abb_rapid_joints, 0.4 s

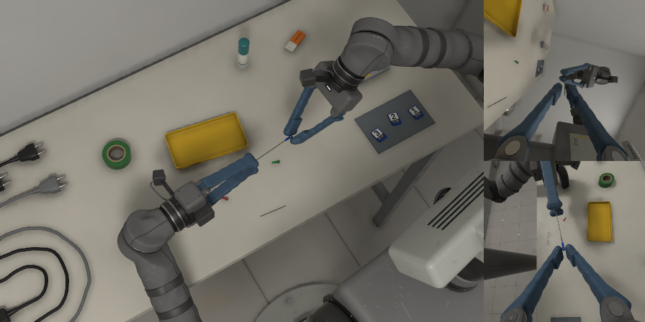R joints 53 43 -48 126 -123 99 -44, 410 -55 150, 0 59 -81, 100 -6 -4, 6. L joints 5 17 -2 114 -105 98 2, 410 61 149, 0 -100 0, 7 0 100, 12. Camera 38 414 1388, 29 -26 -92, -59 -80 4
T_ROB_R: MoveAbsJ [52.6,42.8,-47.7,126.3,-123.3,99.3,-44.5], vmax, fine, tool0;
T_ROB_R: g_MoveTo 6.4;
T_ROB_L: MoveAbsJ [5.4,17.4,-1.6,114.2,-104.7,97.9,2.1], vmax, fine, tool0;
T_ROB_L: g_MoveTo 12.0;

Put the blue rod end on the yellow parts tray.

T_ROB_R: g_MoveTo 0.0;
T_ROB_L: MoveAbsJ [5.5,13.2,1.5,114.1,-110.1,104.0,59.8], vmax, fine, tool0;
